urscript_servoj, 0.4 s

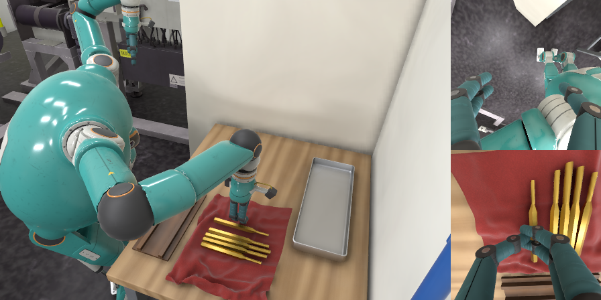R joints 90 107 -60 119 -75 85 -17, 411 -385 912, 0 0 -100, -59 -81 0, 0, tips 0 -2 140, 12 -1 144, -12 -3 142. L joints 104 128 -28 134 -30 113 -39, 197 327 1101, -10 -1 -99, -1 -100 1, 106, tips 0 62 145, 12 -61 146, -12 -61 146. Torso joints 385. Base. Camera 209 -950 1583, 21 77 -60, 97 -26 1
servoj([1.5672, 1.8707, -1.0444, 2.0835, -1.3150, 1.4778, -0.3010]) # right
rq_move(255) # right
set_thumb([0.000, -0.002, 0.140]) # right
set_index([0.012, -0.001, 0.144]) # right
set_middle([-0.012, -0.003, 0.142]) # right
servoj([1.8067, 2.2356, -0.4854, 2.3308, -0.5245, 1.9664, -0.6741]) # left
rq_move(40) # left
set_thumb([0.000, 0.062, 0.145]) # left
set_index([0.012, -0.061, 0.146]) # left
set_middle([-0.012, -0.061, 0.146]) # left
set_torso([0.385])
set_base([0.000, 0.000, 0.0000])

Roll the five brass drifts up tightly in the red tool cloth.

servoj([1.5583, 2.0268, -1.0343, 2.0900, -1.2321, 1.4800, -0.4344]) # right
rq_move(160) # right
set_thumb([0.000, -0.033, 0.144]) # right
set_index([0.012, 0.031, 0.148]) # right
set_middle([-0.012, 0.031, 0.147]) # right
rq_move(39) # left
set_thumb([0.000, 0.063, 0.145]) # left
set_index([0.012, -0.061, 0.147]) # left
set_base([0.000, 0.000, -0.0001])
